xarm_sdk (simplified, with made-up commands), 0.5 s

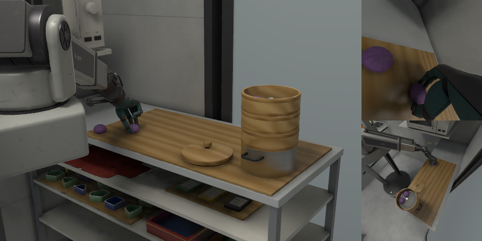R 545 455 27, 22 -24 -95, 74 67 0, 45, tips 15 16 122, 24 77 123, 6 75 123, -9 32 78, -18 32 70. Base. Camera -195 -826 523, 57 76 -31, 79 -61 -2
arm.set_servo_cartesian([544.8, 455.0, 27.1, 179.9, 19.1, 132.3])
arm.set_gripper_position(407)
arm.move_thumb(14.7, 16.3, 122.2)
arm.move_index(24.0, 76.7, 123.1)
arm.move_middle(6.1, 75.0, 123.0)
arm.move_ring(-8.7, 31.7, 77.9)
arm.move_little(-18.3, 32.5, 70.1)
base.move(0.0, 0.0, 0.0)

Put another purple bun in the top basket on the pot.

arm.set_servo_cartesian([545.5, 454.6, 54.2, 179.8, 19.1, 132.3])
arm.set_gripper_position(341)
arm.move_thumb(14.8, 20.9, 121.3)
arm.move_index(23.2, 73.8, 122.3)
arm.move_middle(6.2, 71.8, 122.0)
arm.move_ring(-8.6, 30.3, 72.9)
arm.move_little(-17.3, 31.5, 67.1)
base.move(0.0, 0.1, 0.0)
